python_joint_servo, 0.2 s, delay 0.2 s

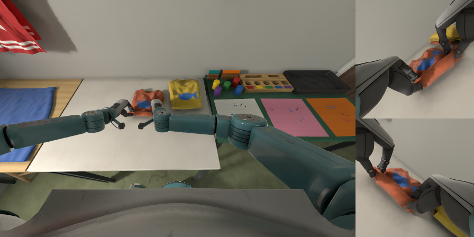R joints 60 0 -90 77 -2 -64 91, 523 122 815, 28 19 -94, 94 13 31, 3, tips 16 33 125, 21 51 126, 9 52 126. L joints 62 61 -94 106 -6 -33 97, 523 254 815, 28 -18 -94, -95 11 -31, 3, tips 16 -33 125, 22 -51 126, 5 -50 127. Torso joints 305. Base. Head 0 57. Camera 139 0 1346, 54 0 -84, 0 -100 0
right.servo_j([1.041, -0.007, -1.577, 1.346, -0.042, -1.120, 1.596])
right.gripper.move(0.003)
right.move_thumb(0.016, 0.033, 0.125)
right.move_index(0.021, 0.051, 0.126)
right.move_middle(0.009, 0.052, 0.126)
left.servo_j([1.090, 1.068, -1.640, 1.853, -0.102, -0.576, 1.695])
left.gripper.move(0.003)
left.move_thumb(0.016, -0.033, 0.125)
left.move_index(0.022, -0.051, 0.126)
left.move_middle(0.005, -0.050, 0.127)
torso.move(0.305)
base.move(0.000, 0.000, 0.000)
head.move(0.000, 1.000)

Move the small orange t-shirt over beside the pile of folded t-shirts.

right.servo_j([1.037, -0.002, -1.576, 1.372, -0.044, -1.140, 1.595])
right.gripper.move(0.025)
right.move_thumb(0.015, 0.018, 0.125)
right.move_index(0.021, 0.074, 0.126)
right.move_middle(0.005, 0.073, 0.126)
left.servo_j([1.083, 1.080, -1.637, 1.876, -0.107, -0.587, 1.696])
left.gripper.move(0.026)
left.move_thumb(0.015, -0.019, 0.125)
left.move_index(0.021, -0.075, 0.127)
left.move_middle(0.004, -0.075, 0.127)
head.move(-0.003, 1.000)
